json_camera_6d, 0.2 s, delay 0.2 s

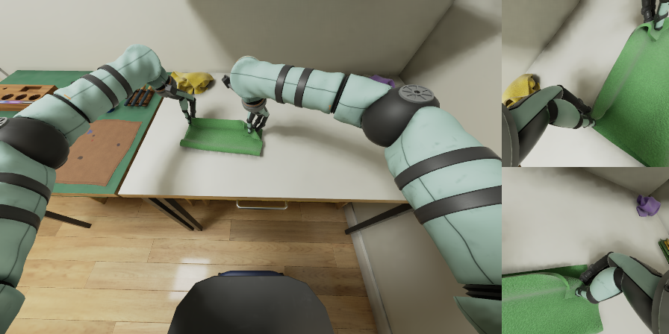R 4 -125 560, -33 62 71, 78 -25 58, 1, tips 10 30 104, 17 42 104, 5 46 105. L -212 -167 593, 0 80 61, -48 53 -70, 0, tips 12 -34 106, 19 -43 106, 3 -42 106. Base. Head 0 41. Camera 1223, 0 -53 -85
{"right": {"position": [0.004, -0.125, 0.560], "rotation": [-0.536, -0.745, 0.397, 0.776, -0.249, 0.580], "gripper": 0.001, "thumb": [0.010, 0.030, 0.104], "index": [0.017, 0.042, 0.104], "middle": [0.005, 0.046, 0.105]}, "left": {"position": [-0.212, -0.167, 0.593], "rotation": [0.876, 0.293, -0.384, -0.483, 0.531, -0.696], "gripper": 0.000, "thumb": [0.012, -0.034, 0.106], "index": [0.019, -0.043, 0.106], "middle": [0.003, -0.042, 0.106]}, "base": [0.000, 0.000, 0.000], "head": [0.001, 0.722]}

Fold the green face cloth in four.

{"right": {"position": [0.006, -0.126, 0.563], "rotation": [-0.528, -0.749, 0.399, 0.780, -0.242, 0.577], "gripper": 0.000, "thumb": [0.019, 0.071, 0.078], "index": [0.015, 0.017, 0.088], "middle": [0.004, 0.031, 0.097]}, "left": {"position": [-0.213, -0.167, 0.594], "rotation": [0.876, 0.295, -0.383, -0.483, 0.531, -0.696], "gripper": 0.000, "thumb": [0.015, -0.059, 0.095], "index": [0.016, -0.026, 0.099], "middle": [0.004, -0.035, 0.102]}, "base": [0.000, 0.000, 0.000], "head": [0.000, 0.722]}
